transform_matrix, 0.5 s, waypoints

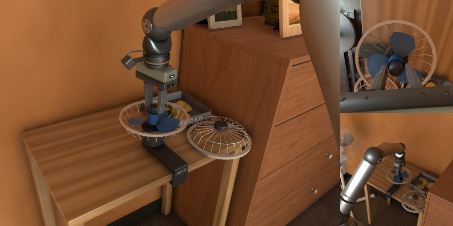R 611 -19 143, 0 0 -100, 99 16 0, 38. Camera 34 387 521, 68 -54 -49, -60 -80 6
matrix: -0.161 0.987 0.003 0.611 0.987 0.161 -0.001 -0.019 -0.002 0.002 -1.000 0.143; gripper: 0.038

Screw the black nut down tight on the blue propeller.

matrix: -0.110 0.994 0.001 0.611 0.994 0.110 -0.002 -0.018 -0.002 0.001 -1.000 0.143; gripper: 0.000
